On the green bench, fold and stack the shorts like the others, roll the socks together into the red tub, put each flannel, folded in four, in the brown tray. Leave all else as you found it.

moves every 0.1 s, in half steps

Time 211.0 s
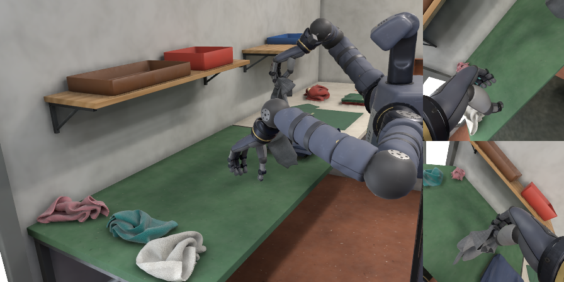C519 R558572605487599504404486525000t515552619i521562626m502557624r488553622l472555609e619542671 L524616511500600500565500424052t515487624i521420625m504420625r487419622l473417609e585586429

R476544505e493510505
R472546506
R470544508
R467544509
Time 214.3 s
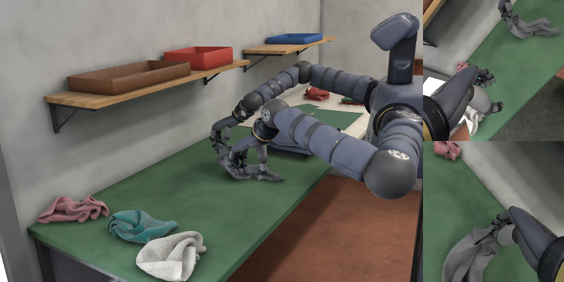C519 R500635620487599504404487525000t515552619i521562626m502557624r488553622l472555609e589575665 L524616511500600500565500424052t515487624i521420625m504420625r487419622l473417609e585586429

R454534512
R455534510
R457530511
R457528511
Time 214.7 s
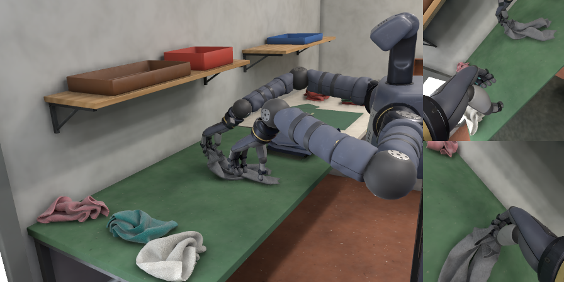C519 R490642622487599504404487525000t515552619i521562626m502557624r488553622l472555609e585581661 L524616511500600500565500424052t515487624i521420625m504420625r487419622l473417609e585586429

R459526511
R459522509e481512475
R459520509501500504500e483508476
R461520508
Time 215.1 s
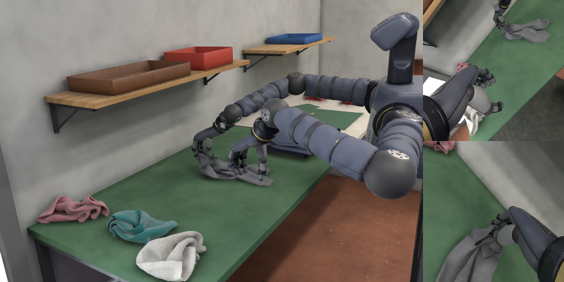C519 R481646624486599504404486524000t515552619i521562626m502557624r488553622l472555609e580585655 L524616511500600500565500424052t515487624i521420625m504420625r487419622l473417609e585586429

R463520510501500504500
R461518510501500506500
R461516510503500507500
R463514510503500507500
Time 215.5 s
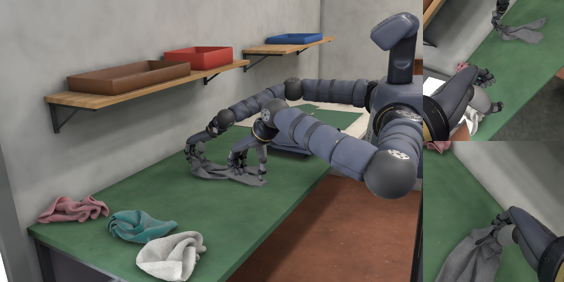C519 R473650627483598505405482524000t515552619i521562626m502557624r488553622l472555609e577589650 L524616511500600500565500424052t515487624i521420625m504420625r487419622l473417609e585586429

R463514508
R466514507501500504500
R478510505
R491504502
